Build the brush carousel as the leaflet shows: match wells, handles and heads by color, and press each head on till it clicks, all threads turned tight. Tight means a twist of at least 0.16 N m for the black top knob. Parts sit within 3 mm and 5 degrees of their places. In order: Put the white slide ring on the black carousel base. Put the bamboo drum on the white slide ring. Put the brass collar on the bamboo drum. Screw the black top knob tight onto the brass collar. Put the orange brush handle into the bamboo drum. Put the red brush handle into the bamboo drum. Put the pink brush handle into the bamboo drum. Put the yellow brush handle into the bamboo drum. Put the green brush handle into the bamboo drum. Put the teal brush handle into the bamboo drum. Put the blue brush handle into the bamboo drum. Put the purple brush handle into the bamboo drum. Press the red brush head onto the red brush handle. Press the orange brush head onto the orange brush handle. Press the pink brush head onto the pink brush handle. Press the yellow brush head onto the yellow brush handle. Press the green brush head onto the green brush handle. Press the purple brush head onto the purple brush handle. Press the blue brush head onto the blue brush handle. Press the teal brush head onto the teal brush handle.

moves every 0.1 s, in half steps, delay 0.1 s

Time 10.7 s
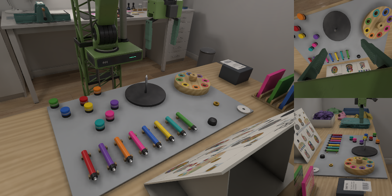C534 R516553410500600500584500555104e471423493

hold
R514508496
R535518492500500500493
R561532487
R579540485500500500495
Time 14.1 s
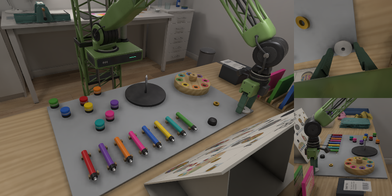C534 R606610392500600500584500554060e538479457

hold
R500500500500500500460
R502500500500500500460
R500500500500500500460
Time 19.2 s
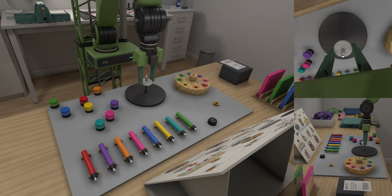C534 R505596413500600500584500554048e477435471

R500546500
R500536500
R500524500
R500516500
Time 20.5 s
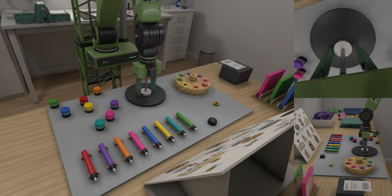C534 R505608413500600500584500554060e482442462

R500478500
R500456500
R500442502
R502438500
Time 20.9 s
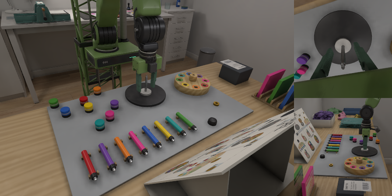C534 R505601413500600500584500554060e480439465

R502434502
R506434503
R529438511
R553444522
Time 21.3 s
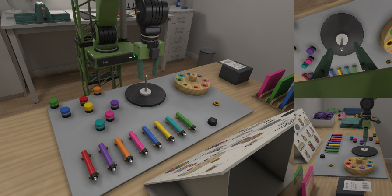C534 R506588413500600499584500554060e475432476

R574462532
R589480536500500500497
R597492539
R595496542
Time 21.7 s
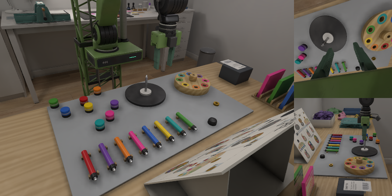C534 R522579420500600499584500554058e481429485

R595502542
R595508542
R593518540
R591528536
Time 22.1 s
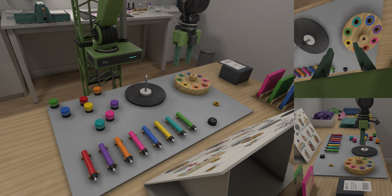C534 R543580429500600499584501554057e492431489

R578544531
R559552526
R534544514
R513532505
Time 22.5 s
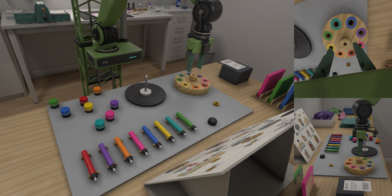C534 R561590436500600499584501554057e506437488

R502518502
R502508502
hold
R500500500
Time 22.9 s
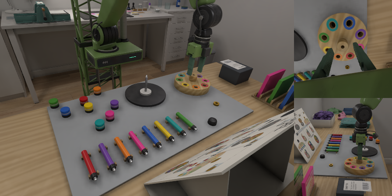C534 R562593437500600499584500554057e509439486

hold
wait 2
R500518500500500500494
R500536500500500500491
R500542498
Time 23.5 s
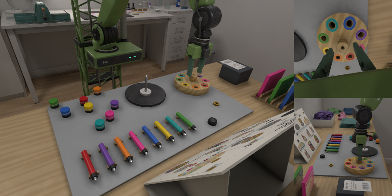C534 R562596437500600499584500554054e510440486

R498536500
R498522500
hold
hold
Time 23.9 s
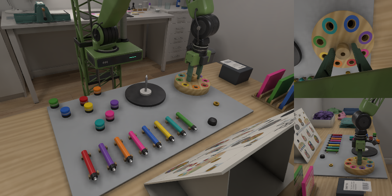C534 R562602437500600500584500554048e513444482

R500500500500500502460
R500500500500500502460
R502500500500500500460
hold
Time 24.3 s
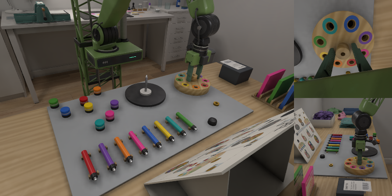C534 R562602437499600500584501554048e514444482

R500500500
R500500500500500500460
R500500500500500500465
hold
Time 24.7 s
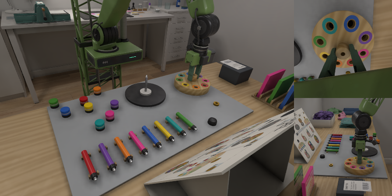C534 R562602437500600500584500554035e514444482

hold
hold
R498478498500496500500
R494458497500492500500
R481454494500482500500
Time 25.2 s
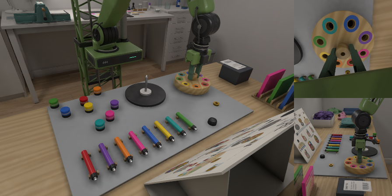C534 R562599436500600500583500556035e513443483

R473460489500472500500
R468464485500466500500
R466464486500464500500
R466468486500466500500
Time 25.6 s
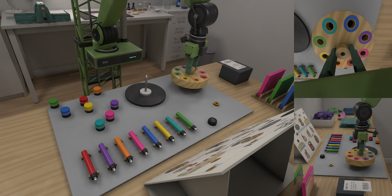C534 R556592434500600500571500571035e505438485

R466468486500466500500
R466466486500464500500
R468466485500464500500
R466466486500466500500
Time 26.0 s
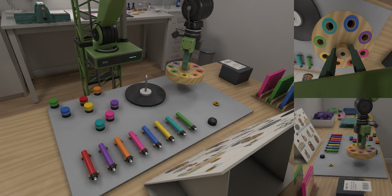C534 R548584431500600500545500589035e498434487

R466466488500466500500
R466468486500466500500
R466466486500464500500
R468468485500464502500
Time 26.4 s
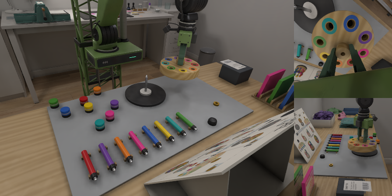C534 R540577428501600500519500598035e491431489

R468472485498466502500
R466476486498466500500
R464480488500464500500
R466488486500464500500
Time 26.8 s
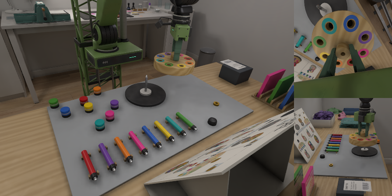C534 R533572425500600500492500600035e484428491

R468494485500466500500
R466494486500466500500
R468496485500466500500
R468496487500466500500
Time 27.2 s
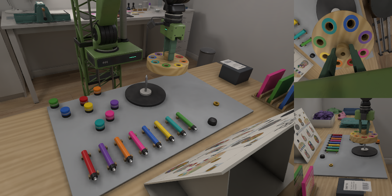C534 R525571421500600500464500593034e480427490

R466496486500464500500
R466498486500464500500
R466498486500466502500
R466496488500466502500
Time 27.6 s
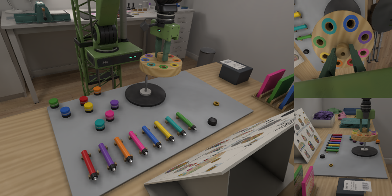C534 R519571419501600500443500582034e476426489

R466496488500466500500
R466496486498464500500
R468498485498464500500
R470498487500468500500
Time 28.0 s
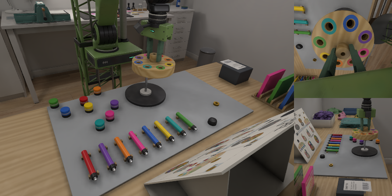C534 R511571415500600500420500560034e473426488

R473498489500472500500
R483506492500482500500
R492514497500492500500
R496512498500496500500
